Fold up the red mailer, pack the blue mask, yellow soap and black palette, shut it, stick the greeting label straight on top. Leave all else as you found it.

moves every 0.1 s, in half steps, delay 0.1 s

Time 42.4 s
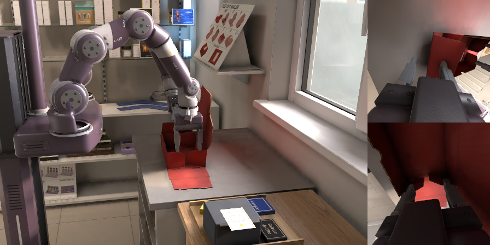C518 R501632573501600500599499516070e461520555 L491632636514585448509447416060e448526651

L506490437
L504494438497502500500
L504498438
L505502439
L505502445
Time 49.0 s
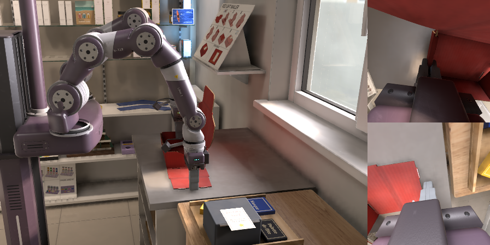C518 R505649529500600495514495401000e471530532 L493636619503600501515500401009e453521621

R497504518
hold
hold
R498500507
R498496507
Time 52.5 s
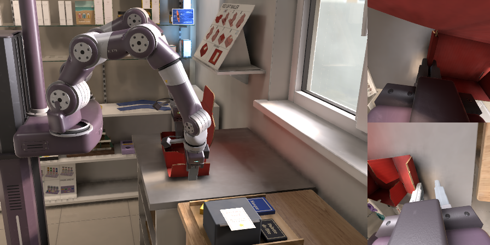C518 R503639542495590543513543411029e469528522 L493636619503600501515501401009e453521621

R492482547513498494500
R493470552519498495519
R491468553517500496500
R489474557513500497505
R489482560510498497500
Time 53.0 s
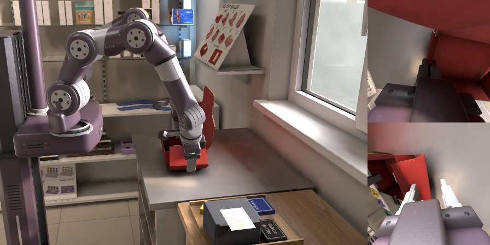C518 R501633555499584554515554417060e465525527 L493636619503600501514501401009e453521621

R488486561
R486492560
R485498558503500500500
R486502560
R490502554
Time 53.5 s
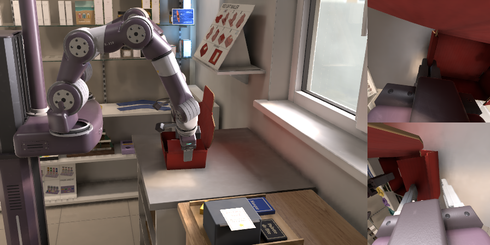C518 R498631571499582557516556419060e463524535 L493636619503600501514501401009e453521621

R494502531497500500500
R498500504497500500492
R501500494498500501500
R501502492497500503490
R502502493496500501500
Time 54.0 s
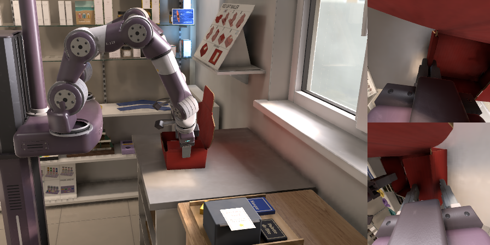C518 R498632574498584555515554418044e463524538 L493636619503600501514501401009e453521621

R502502493494500499491
R502506493482502499500
R500508497469502497490
R500510497463502496493
R502510499462502497495
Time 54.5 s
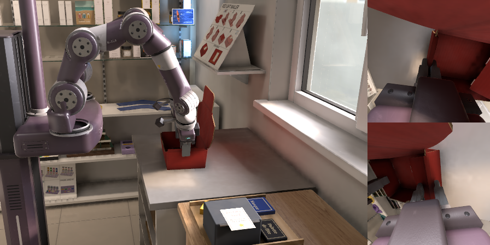C518 R498633572500593537515537408029e462521543 L493636619503600501515501401009e453521621

R500510497462502497494
R502508496463502496494
R504506492463502496500
R504506489465500495500
R504504492478500495500
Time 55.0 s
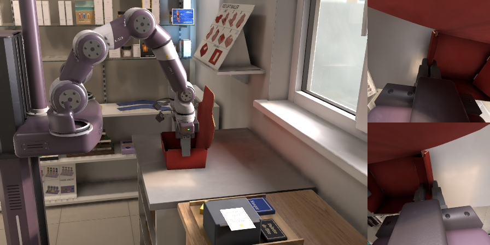C518 R498635571502600507514507401019e462519551 L493636619503600501515500401009e453521621

hold
R502502493497500497493
R502502493499500498500
hold
hold
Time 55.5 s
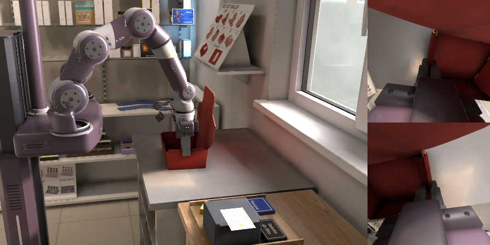C518 R499635571503600502514501401016e462519554 L493636619503600501515500401009e453521621

R501502494497500500492 L497508503500502500508
L496506501
R501506494 L497502500500500500512
R499516493 L496496498500500500500
R499524493
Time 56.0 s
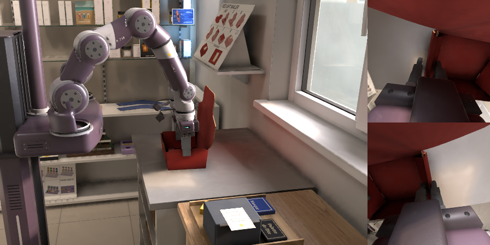C518 R499635571503600501514501401014e462519554 L492637619503600500514500401030e453521621

R499530493
R499534493 L501500502
R498536494
R500500500500500500500 L500500500
hold
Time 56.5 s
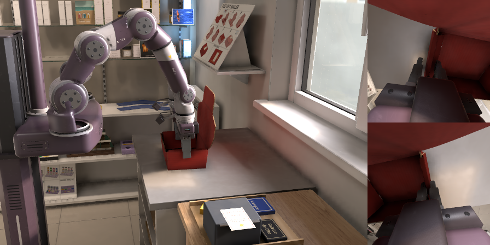C518 R499637570504600501514500401010e463520554 L492637619503600500514500401030e453521621

R500500500500500500497
hold
hold
R499500498500500500495
hold
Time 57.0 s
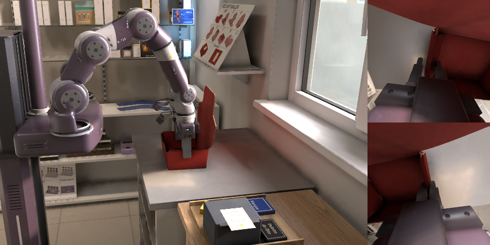C518 R499637570504600500514500401009e463520555 L492637619503600500514500401030e453521621

hold
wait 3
R498504501 L500496500500500500495
R498506501 L500490500500500500490
R499508498 L498488501
L498490501
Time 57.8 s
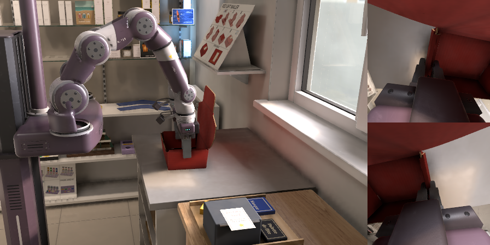C518 R499637570504600500514500401009e463520555 L492636619503600500514500401020e452520621

L498494501
hold
hold
L498498501500500500480
hold
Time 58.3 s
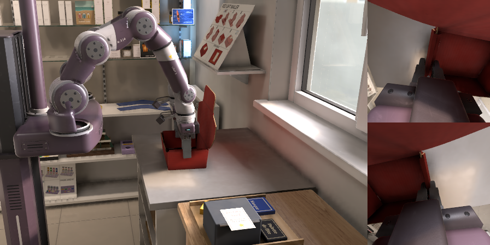C518 R499637570503600501514500401009e463520555 L492635619503600500514500401020e452519621

hold
hold
hold
hold
L498500501
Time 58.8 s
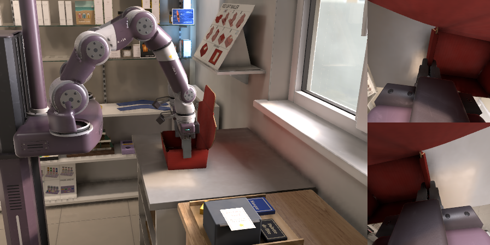C518 R499637570503600501514500401009e463520555 L492635619503600501515500401008e452519621

L498506501
L498512501
L497510500
hold
hold
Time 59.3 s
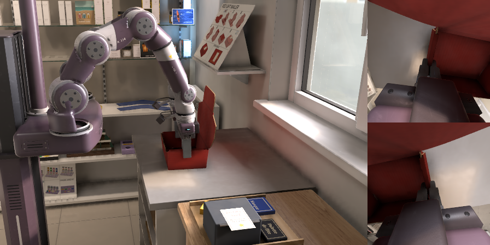C518 R499637570504600500514500401009e463520555 L492636619503600500515500401008e452520621

L499512498
L499516498
L499520498
L499522498
L499524498
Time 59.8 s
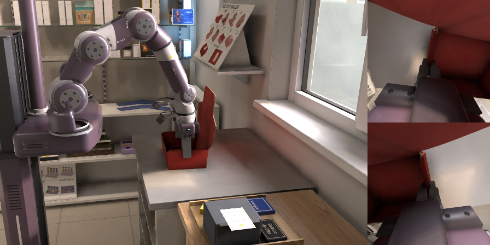C518 R499637570504600500514500401009e463521555 L492636619503600501515500401008e452520621

hold
hold
R497508497503500500504 L499524498500502500504
L499526498
hold
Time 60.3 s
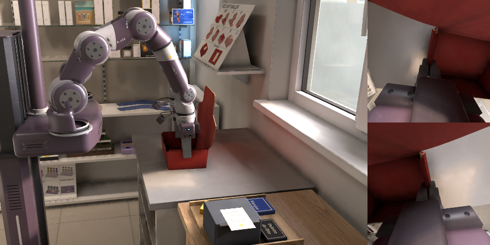C518 R499637570504600501514500401009e463521555 L492636619504600501514500401008e453520621

L499524498498500501504
hold
hold
R497508497500500500500
hold
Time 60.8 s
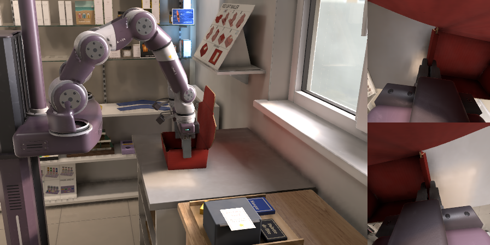C518 R499637570504600501514501401010e463521555 L492636619504600501515500401008e453521621

hold
R497508497500500500490 L499524498498502501505
L499526498
hold
L499526498500500500500
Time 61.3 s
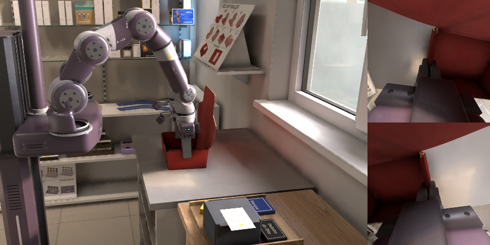C518 R499637570504600500514500401009e463521555 L492636619503600500514500401009e453521621

hold
hold
R499504498501500502511 L499520498500500500490
R499500498 L499516498
R499498498 L499514498
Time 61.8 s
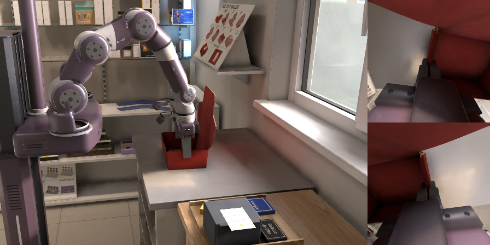C518 R499637570503600500514500401020e463521555 L492636619504600501515500401008e453521621

R500492500 L499514498498502501500
R500490500
R499490498
R500494497
hold
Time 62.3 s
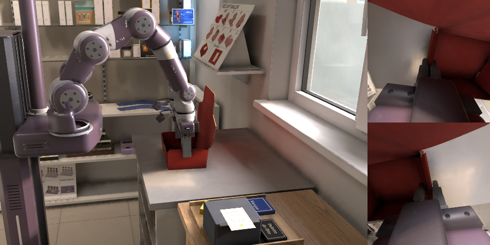C518 R499635570503600501514500401021e462519554 L492636619503600501515500401008e453521621

hold
R502500499500498500479
hold
L497514500
hold
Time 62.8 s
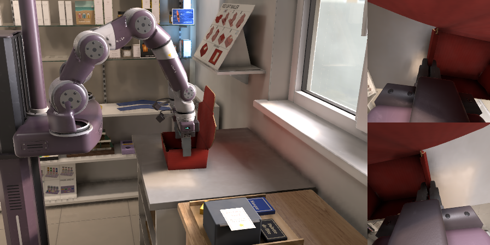C518 R499635570503600501514501401010e462519554 L493636619503600501515500401008e453521621

hold
hold
R500500500
R500508500
R500516500
